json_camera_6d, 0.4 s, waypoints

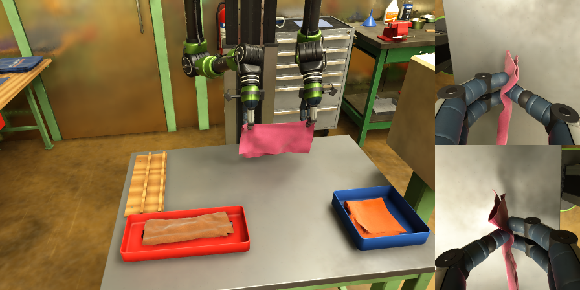R 111 -66 1115, 4 82 57, -2 -57 82, 0, tips 0 -6 142, 12 8 145, -12 8 144. L 314 -76 1117, 3 82 57, 6 57 -82, 0, tips 0 5 141, 12 -7 144, -12 -6 144. Base. Camera 1560, -4 -84 -54
{"right": {"position": [0.111, -0.066, 1.115], "rotation": [-0.999, 0.044, 0.006, -0.020, -0.571, 0.821], "gripper": 0.000, "thumb": [0.000, -0.006, 0.142], "index": [0.012, 0.008, 0.145], "middle": [-0.012, 0.008, 0.144]}, "left": {"position": [0.314, -0.076, 1.117], "rotation": [0.998, -0.062, 0.029, 0.059, 0.570, -0.819], "gripper": 0.000, "thumb": [0.000, 0.005, 0.141], "index": [0.012, -0.007, 0.144], "middle": [-0.012, -0.006, 0.144]}, "base": [0.000, 0.000, 0.000]}

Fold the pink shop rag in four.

{"right": {"position": [0.099, -0.050, 1.141], "rotation": [-0.999, 0.029, 0.030, 0.008, -0.580, 0.815], "gripper": 0.000, "thumb": [0.000, 0.009, 0.134], "index": [0.012, -0.005, 0.139], "middle": [-0.012, -0.004, 0.139]}, "left": {"position": [0.302, -0.056, 1.136], "rotation": [0.999, -0.052, 0.011, 0.039, 0.579, -0.815], "gripper": 0.000, "thumb": [0.000, -0.008, 0.134], "index": [0.012, 0.004, 0.139], "middle": [-0.012, 0.006, 0.138]}, "base": [-0.001, 0.000, 0.000]}
